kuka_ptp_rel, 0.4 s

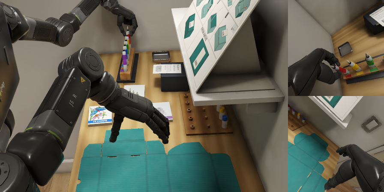R joints 89 60 -78 133 61 -87 72, 408 -199 262, 0 0 -100, 100 0 0, 96, tips 15 -12 123, 21 106 124, 4 106 125, -13 107 122, -28 104 102. L joints 37 50 34 49 39 -82 -47, 426 717 131, 0 0 -100, -100 -8 0, 12, tips 16 -33 123, 24 -61 125, 6 -59 125, -10 -40 59, -22 -40 53. Torso joints 314. Base. Camera 384 -882 807, 5 84 -54, 99 -9 -5

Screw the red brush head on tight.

R: PTP_REL {A1 0.01, A2 -0.06, A3 -0.01, A4 -0.04, A5 -0.01, A6 -0.02, A7 0.01}
L: PTP_REL {A1 -6.44, A2 -6.42, A3 1.69, A4 15.76, A5 -16.85, A6 3.04, A7 32.57}
L: GRIP(21.6)
L: SET_thumb({thumb_x 0.2, thumb_y 5.0, thumb_z 0.3})
L: SET_index({index_x 0.0, index_y -4.4, index_z 0.2})
L: SET_middle({middle_x 0.0, middle_y -5.8, middle_z 0.2})
L: SET_little({little_x -0.3, little_y -0.2, little_z 1.5})
